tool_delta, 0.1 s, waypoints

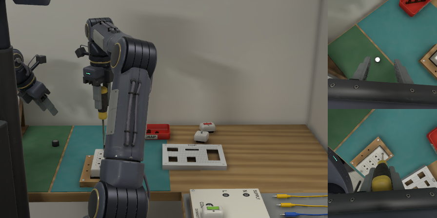R -182 522 1439, 0 100 0, 55 1 83, 29. L -372 583 1549, 39 84 38, 70 0 -71, 50. Base. Camera 726, 0 35 94, 100 0 0

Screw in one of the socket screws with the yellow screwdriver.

R500500501500500500471 L501499501501500499500 B500500500
